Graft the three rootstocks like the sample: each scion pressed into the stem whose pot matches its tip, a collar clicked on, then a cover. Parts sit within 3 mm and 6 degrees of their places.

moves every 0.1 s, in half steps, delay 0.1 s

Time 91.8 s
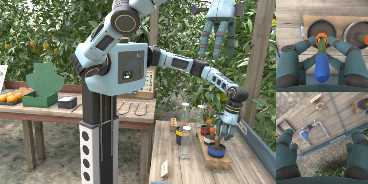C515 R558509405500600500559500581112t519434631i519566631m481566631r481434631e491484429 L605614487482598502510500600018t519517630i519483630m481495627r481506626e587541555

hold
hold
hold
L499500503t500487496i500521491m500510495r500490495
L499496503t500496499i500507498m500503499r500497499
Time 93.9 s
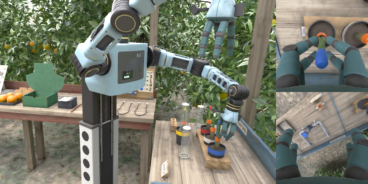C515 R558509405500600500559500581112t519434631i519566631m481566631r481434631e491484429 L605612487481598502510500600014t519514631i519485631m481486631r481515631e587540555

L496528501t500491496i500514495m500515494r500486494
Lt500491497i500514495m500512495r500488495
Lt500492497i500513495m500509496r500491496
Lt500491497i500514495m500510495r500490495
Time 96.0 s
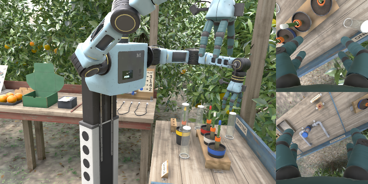C515 R558509405500600500559500581112t519434631i519566631m481566631r481434631e491484429 L628586527494600505573501568076t519546631i519454631m481454631r481546631e585528583

L575534634493568494500
L571542627493566494500
L556550605493558494500
L538554577494548496500
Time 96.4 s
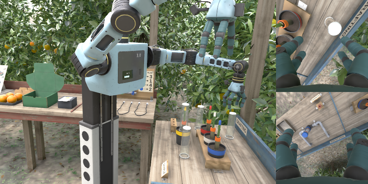C515 R558509405500600500559500581112t519434631i519566631m481566631r481434631e491484429 L641593549498600502594501534076t519546631i519454631m481454631r481546631e580530592

L521540543497530497500
L509520518499516496500
hold
hold
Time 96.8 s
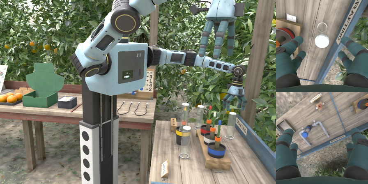C515 R558509405500600500559500581112t519434631i519566631m481566631r481434631e491484429 L645599556500600500599500517076t519546631i519454631m481454631r481546631e579532594

L496498501
hold
L496514501t500487500i500512500m500511500r500488500
L497544499
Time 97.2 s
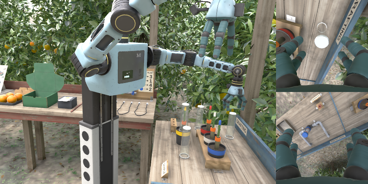C515 R558509405500600500559500581112t519434631i519566631m481566631r481434631e491484429 L645599556500600500599500517075t519546631i519454631m481454631r481546631e579532594

L497568499t500488500i500512500m500511500r500488500
L497576499t500488500i500512500m500511500r500488500
L496564500t500488500i500512500m500512500r500488500e510514481
L496544500t500488500i500512500m500512500r500488500
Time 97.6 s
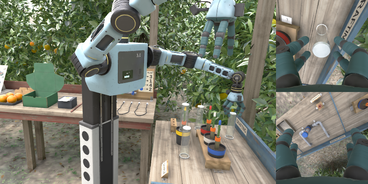C515 R558509405500600500559500581112t519434631i519566631m481566631r481434631e491484429 L645608556500600500599500517049t519532631i519466631m481466631r481534631e580534592

L497522499t500488500i500513500m500513500r500488500
Lt500493500i500513500m500513500r500487500
L496502500t500495500i500506500m500506500r500495500
Lt500499500i500502499m500503499r500498499
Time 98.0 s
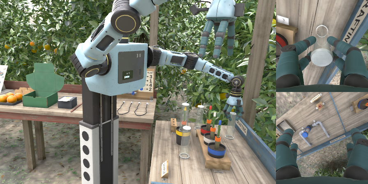C515 R558509405500600500559500581112t519434631i519566631m481566631r481434631e491485429 L645615556500600500599500517021t519518631i519481632m481479632r481520632e581535591

Lt500496498i500505497m500507497r500493497
Lt500495498i500507497m500509497r500491497
hold
Lr500492498
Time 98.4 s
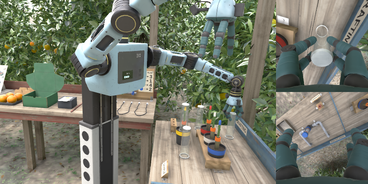C515 R558509405500600500559500581112t519434631i519566631m481566631r481434631e491485429 L645615556500600500599500517019t519517631i519482631m481480631r481520631e580535591

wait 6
L497498499
hold
hold
L496462500500504500500
L495424498500512500500
L488382496500524500500
